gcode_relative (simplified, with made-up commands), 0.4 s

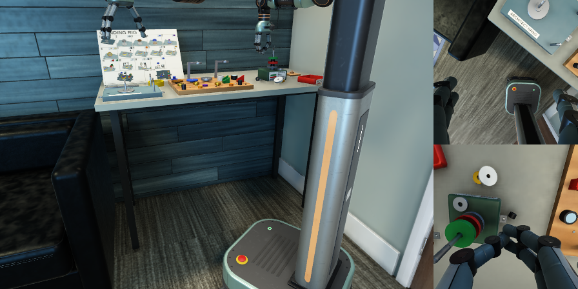R 448 -507 1003, 0 0 -100, 41 91 0, 0, tips 0 -3 144, 12 4 145, -12 3 146. L 563 239 1105, 0 0 -100, 0 -100 0, 126, tips 0 75 145, 12 -74 147, -12 -74 147. Base. Camera -300 840 1124, 57 -72 -39, -79 -62 -1

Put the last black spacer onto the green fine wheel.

T1 G91 G1 X1.4 Y5.1 Z-20.5 A0.2 B0.1 C12.8 S41.5
T1 M100 (thumb) 0.0 -38.9 6.3
T1 M100 (index) 0.0 33.8 3.7
T1 M100 (middle) 0.0 34.6 4.8
